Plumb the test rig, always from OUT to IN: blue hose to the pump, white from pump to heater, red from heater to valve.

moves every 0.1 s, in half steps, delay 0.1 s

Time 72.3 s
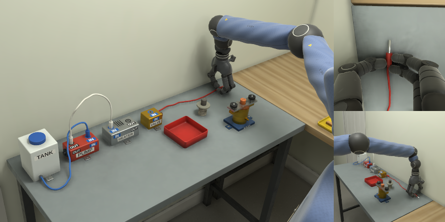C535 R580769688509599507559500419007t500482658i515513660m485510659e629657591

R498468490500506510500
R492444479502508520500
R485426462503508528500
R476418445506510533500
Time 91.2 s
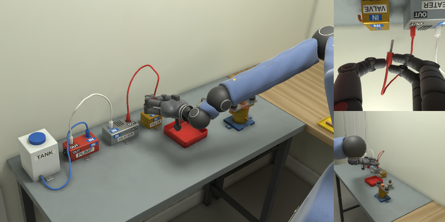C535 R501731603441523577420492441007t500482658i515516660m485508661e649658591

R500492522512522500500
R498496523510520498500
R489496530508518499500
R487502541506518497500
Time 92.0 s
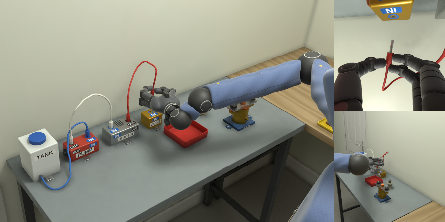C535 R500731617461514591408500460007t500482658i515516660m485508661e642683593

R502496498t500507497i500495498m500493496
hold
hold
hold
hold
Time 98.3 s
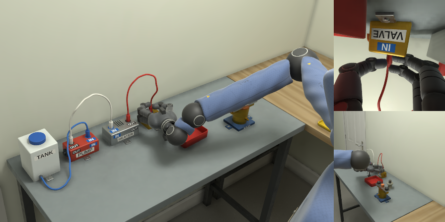C535 R499750617462517591408507460007t500484658i515516660m485510660e632680593

R527468446498494502500t500485502i500514500m500519500
R537460435496490503500t500492502i500508501m500511501
R531462448494486503500t500498500m500504500
R521470468494486503500
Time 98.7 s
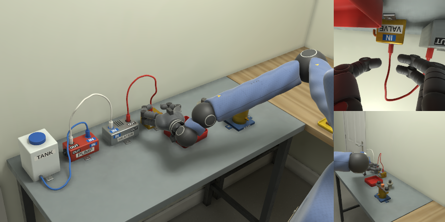C535 R506743605455519587411504454036t500470659i515528660m485528660e642679593

R515472479494486503500
R515476481492488501500
R516474485492488501500
R517480491490486502500
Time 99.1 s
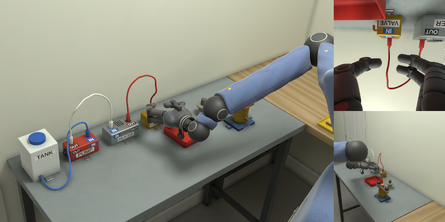C535 R509739602447522582416500446035t500471658i515529660m485528660e646661592

R513470492488484502500e531402482
R512468488480482500500e584476491
R514470487475482496500e603526498
R507472484474488492500e569528498
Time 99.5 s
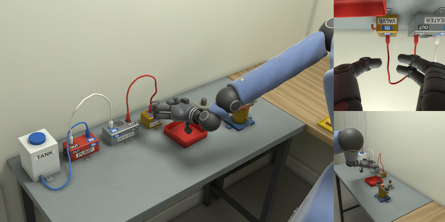C535 R511733599437531571423492436035t500471658i515529660m485528660e659651589

R500480480478494488500
R491486473479500483500
R488488468480506481500
R490490465480512477500e405432489
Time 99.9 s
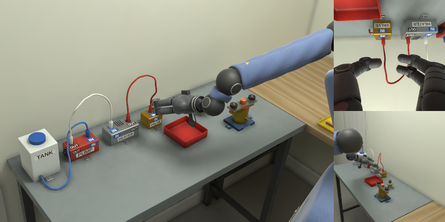C535 R510731594440548564424490436035t500471658i515529660m485528660e654646589

R491490463481516473500e386410478
R497488460487522472500e366406467
R503486459493526475500e363414459
R507474462500526478500e377412451
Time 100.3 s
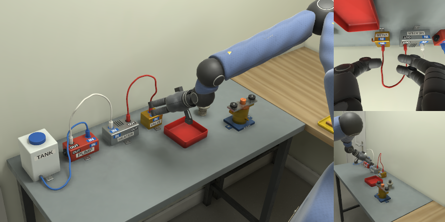C535 R511730587458563565415498448035t500471658i515529660m485528660e629627582

R512460467503522483500e402404440
R510458476502514489500e442420447
R507468482e476448466
R505484493e493480485
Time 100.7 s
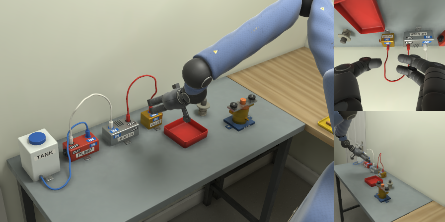C535 R513722583470565570410505457035t500471658i515529660m485528660e616610572

R499494496500502498500
hold
hold
hold
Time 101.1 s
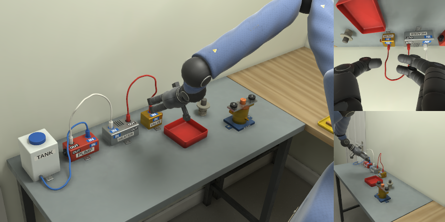C535 R513722582471566570410506457035t500471658i515529660m485528660e615609570

hold
hold
hold
hold
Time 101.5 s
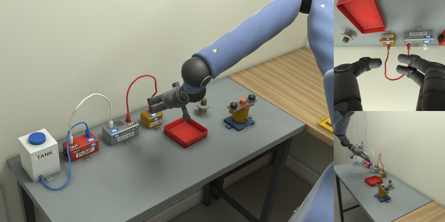C535 R513722582471566570410506457035t500471658i515529660m485528660e615609570

hold
hold
hold
hold
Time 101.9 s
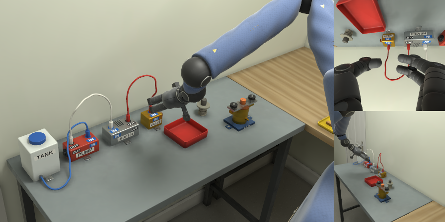C535 R513722582471566570410506457035t500471658i515529660m485528660e615609570

done
